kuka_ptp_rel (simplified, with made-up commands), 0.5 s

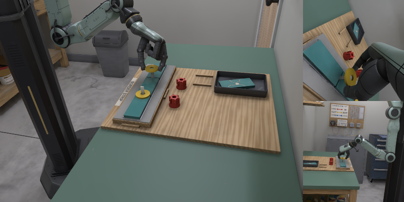R joints 30 -9 131 -18 -79 -19, 410 -272 92, -17 -43 -89, 92 -39 1, 29, tips 20 23 149, 20 89 150, 8 54 76, -14 52 67. Torso joints 688. Camera 328 -1161 555, 6 82 -57, 99 -13 -7

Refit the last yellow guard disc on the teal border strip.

PTP_REL {A1 0.04, A2 -1.62, A3 -3.64, A4 -0.36, A5 5.02, A6 1.63}
GRIP(14.3)
